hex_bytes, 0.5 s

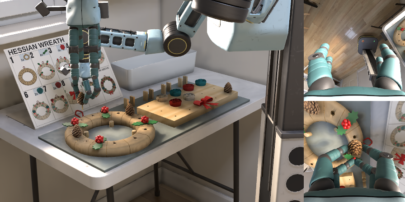R -230 632 1608, -1 100 1, -62 -1 79, 27, tips 19 -20 130, 19 23 131, -19 6 126, -19 -6 126. L -136 311 985, 0 100 0, -5 0 100, 112, tips 19 66 131, 19 -66 131, -19 -66 131, -19 66 131. Base. Camera 754, 0 37 93, 100 1 0

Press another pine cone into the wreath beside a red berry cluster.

83C7F88BB800800800E61800800800800800800800800800800800800800800800800800800000800800800800800800800800800800800800800800800
